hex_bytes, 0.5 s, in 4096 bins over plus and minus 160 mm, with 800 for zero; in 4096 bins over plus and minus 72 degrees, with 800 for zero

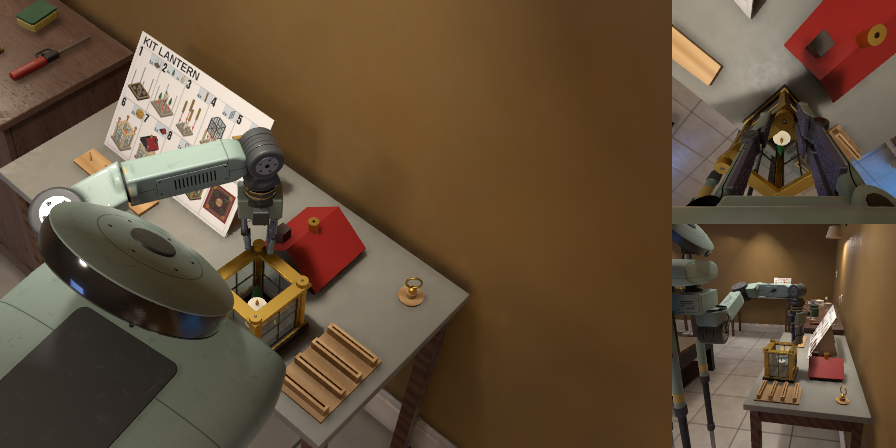R -44 1329 1098, 0 100 0, 100 0 9, 31. Base. Camera 1504, 6 75 65, 100 -8 0

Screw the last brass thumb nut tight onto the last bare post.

7F68008037FD7FB21CFF4800800800
